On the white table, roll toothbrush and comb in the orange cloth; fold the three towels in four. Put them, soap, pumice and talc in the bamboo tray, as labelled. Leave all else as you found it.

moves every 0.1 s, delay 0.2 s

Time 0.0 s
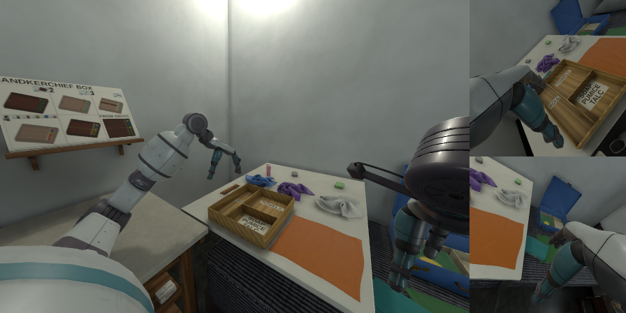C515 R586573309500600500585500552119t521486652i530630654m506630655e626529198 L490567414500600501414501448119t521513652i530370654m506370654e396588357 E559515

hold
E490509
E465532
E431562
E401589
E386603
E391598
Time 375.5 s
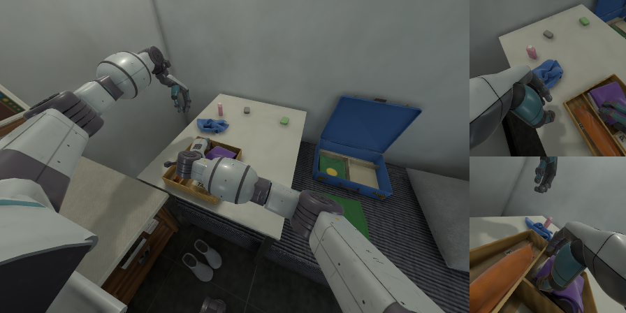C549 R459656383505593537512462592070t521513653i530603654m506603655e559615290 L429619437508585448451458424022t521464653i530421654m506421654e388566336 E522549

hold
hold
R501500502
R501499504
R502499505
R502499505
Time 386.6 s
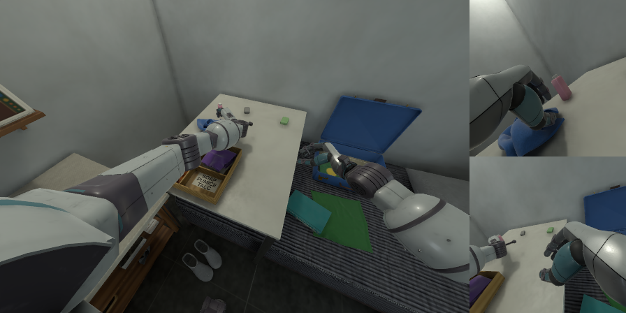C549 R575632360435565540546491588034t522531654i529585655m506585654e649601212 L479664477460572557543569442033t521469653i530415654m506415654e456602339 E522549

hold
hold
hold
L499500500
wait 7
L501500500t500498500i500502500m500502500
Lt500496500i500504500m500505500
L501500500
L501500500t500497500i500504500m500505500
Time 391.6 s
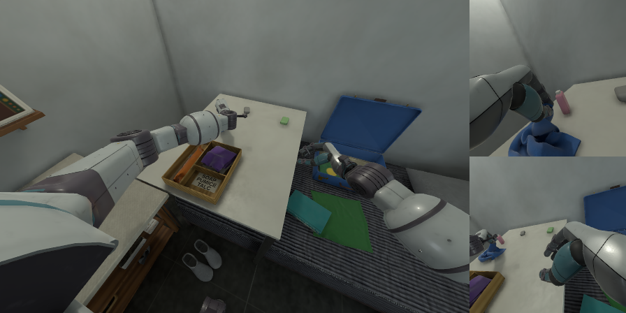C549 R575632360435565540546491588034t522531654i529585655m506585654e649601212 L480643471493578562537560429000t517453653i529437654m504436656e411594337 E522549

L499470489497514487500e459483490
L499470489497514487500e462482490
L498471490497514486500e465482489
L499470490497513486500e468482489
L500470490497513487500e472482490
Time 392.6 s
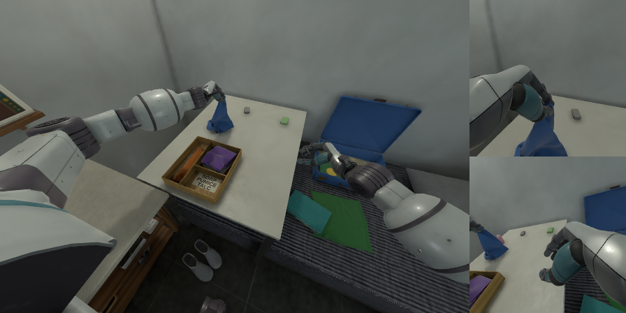C549 R575632360435565540546491588034t522531654i529585655m506585654e649601212 L483612458554572544522538410000t518452653i530437654m504436656e379576328 E522549

L512470485495510487500
L513469484495510487500
L515470484495510488500
L515470484495509488500e494473502
L516472484495509488500e496473503
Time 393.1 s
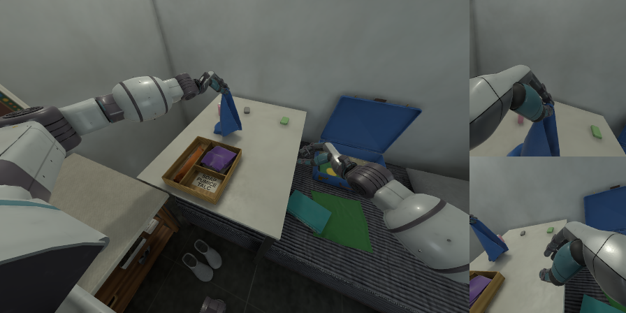C549 R575632360435565540546491588034t522531654i529585655m506585654e649601212 L489598450574561528514527405000t518452653i530437654m504437656e374568327 E522549

L518474483495508489500
L519477482495507491500
L521481481495506492500
L522483482495505493500
L524487481495505495500
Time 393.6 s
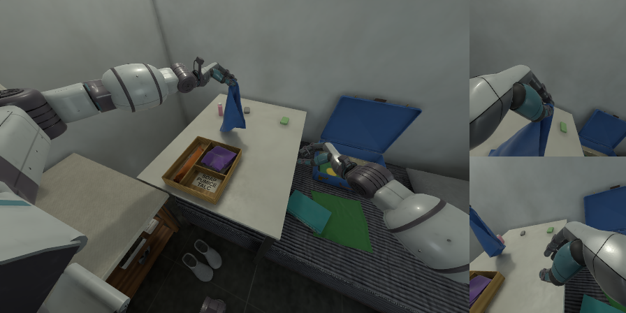C549 R575632360435565540546491588034t522531654i529585655m506585654e649601212 L500582440588546510503516401000t518452653i530437654m504437656e372556328 E522549

L525489480496504496500
L527493479497502497500
L528495479497501497500
L528494480496502497500e508509505
L528494480496502497500e510507506
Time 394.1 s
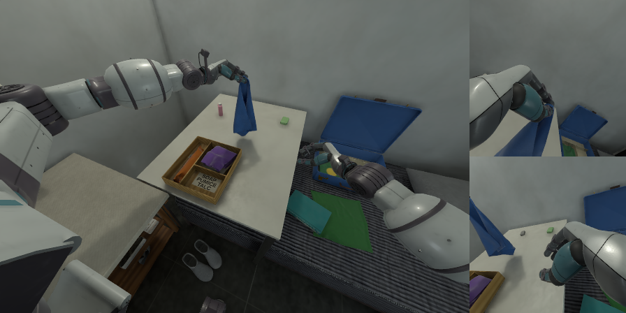C549 R575632360435565540546491588034t522531654i529585655m506585654e649601212 L513576429592539502498509400000t518452653i530437654m504437656e375559329 E522549

L528495480497501498500e510509505
L527496481497501498500e510510505
L525497482e510510505
L523497483498501499500
L522496484498501499500
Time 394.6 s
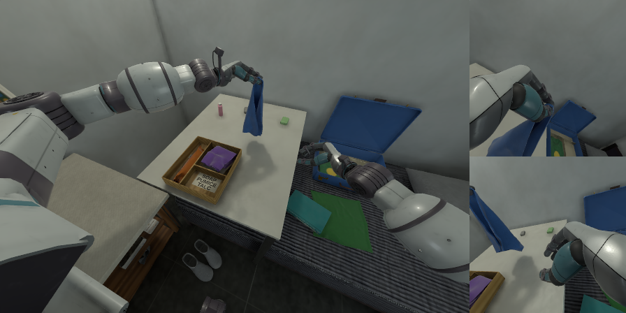C549 R575632360435565540546491588034t522531654i529585655m506585654e649601212 L526573420593535498497503400000t518452653i530437654m504437656e379563332 E522549

L521500484
L521499485499500499500
L519500487
L518500487
L517500487e510507504
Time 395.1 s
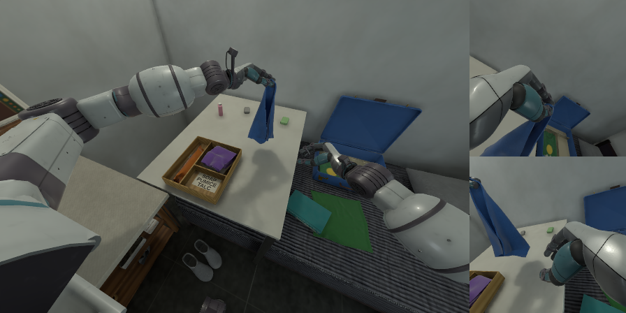C549 R575632360435565540546491588034t522531654i529585655m506585654e649601212 L538572411594534496496500400000t518452653i530437654m504437656e385569334 E522549

L517500488e511506505
L518500488e512507505
L518501488
L516500489
L510501493
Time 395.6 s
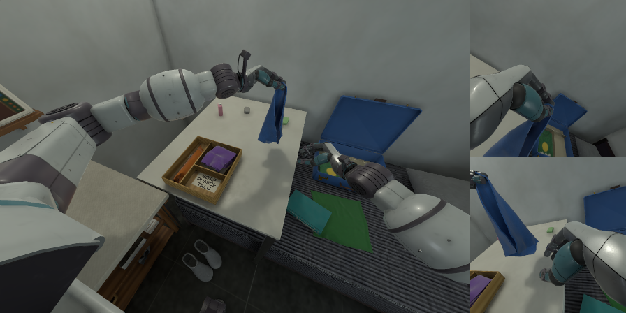C549 R574632360435565540546491588034t522531654i529585655m506585654e649601212 L547572405594534496496500400000t518452653i530437654m504437656e391573336 E522549

L503500497
hold
hold
hold
hold
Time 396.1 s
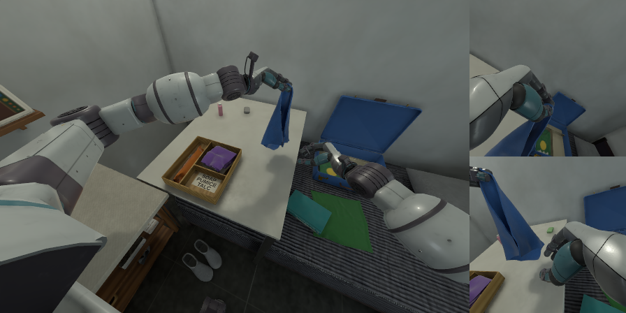C549 R575631360435565540546491588034t522531654i529585655m506585654e649601212 L552572402594534496496500400000t518452653i530437654m504437656e394575337 E522549

hold
hold
L500500500
hold
hold
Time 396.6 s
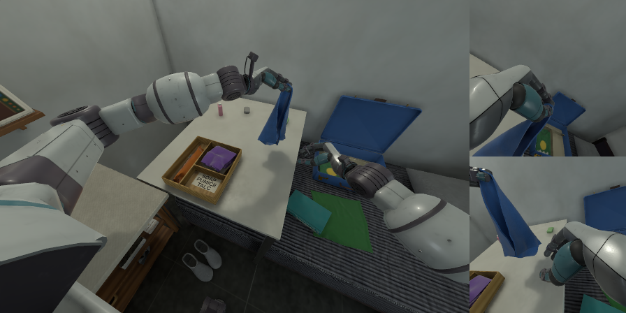C549 R575632360435565540546491588034t522531654i529585655m506585654e649601212 L552572402594534496496500400000t518452653i530437654m504437656e394575337 E522549

hold
hold
hold
hold
hold
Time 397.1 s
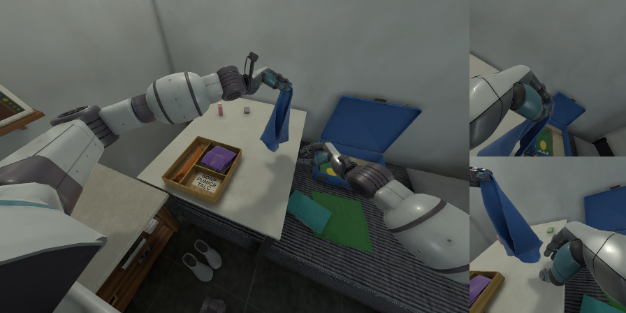C549 R575631360435565540546491588034t522531654i529585655m506585654e649601212 L552572402594534496496500400000t518452653i530437654m504437656e394575337 E522549

hold
hold
hold
hold
hold
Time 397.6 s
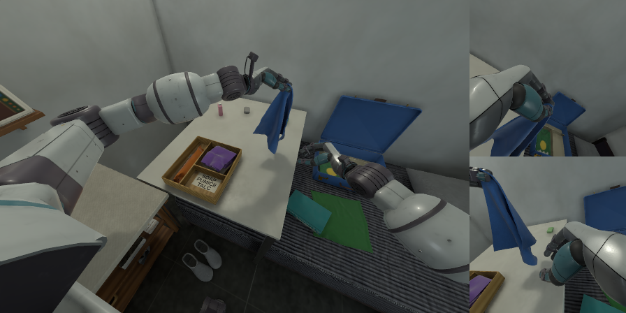C549 R575631360435565540546491588034t522531654i529585655m506585654e649601212 L552572402594534496496500400000t518452653i530437654m504437656e394575337 E522549

hold
hold
hold
hold
hold
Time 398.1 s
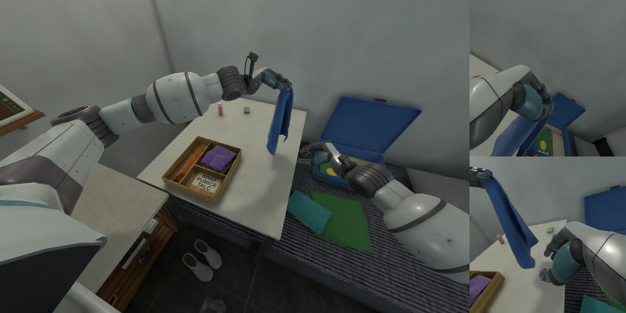C549 R575631360435565540546491588034t522531654i529585655m506585654e649601212 L552572402594534496496500400000t518452653i530437654m504437656e394575337 E522549

hold
hold
hold
hold
hold
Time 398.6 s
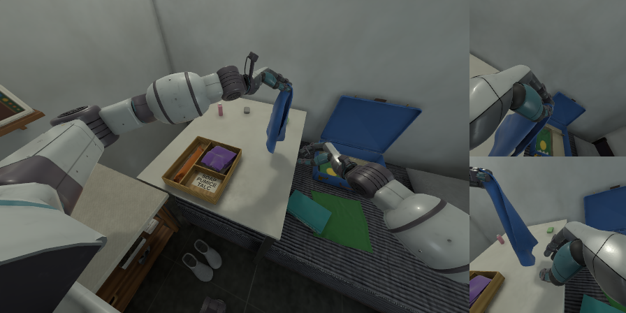C549 R575631360435565540546491588034t522531654i529585655m506585654e649601212 L552572402594534496496500400000t518452653i530437654m504437656e394575337 E522549

hold
hold
hold
hold
hold
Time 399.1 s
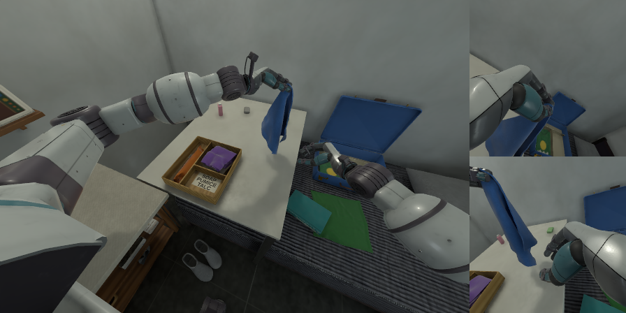C549 R575631360435565540546491588034t522531654i529585655m506585654e649601212 L552572402594534496496500400000t518452653i530437654m504437656e394575337 E522549

hold
hold
hold
hold
hold
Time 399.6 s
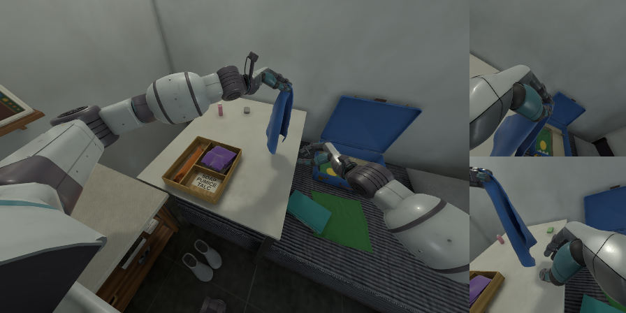C549 R575631360435565540546491588034t522531654i529585655m506585654e649601212 L552572402594534496496500400000t518452653i530437654m504437656e394575337 E522549

hold
hold
hold
hold
hold
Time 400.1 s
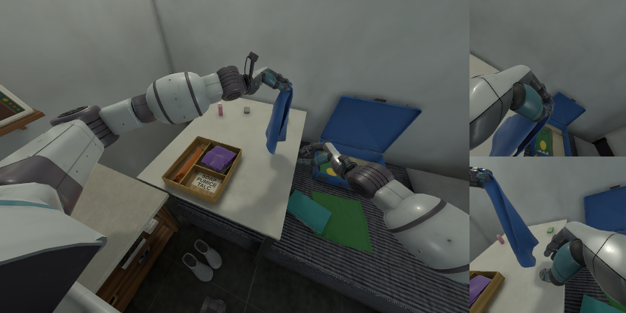C549 R575631360435565540546491588034t522531654i529585655m506585654e649601212 L552572402594534496496500400000t518452653i530437654m504437656e394575337 E522549

hold
hold
hold
hold
hold
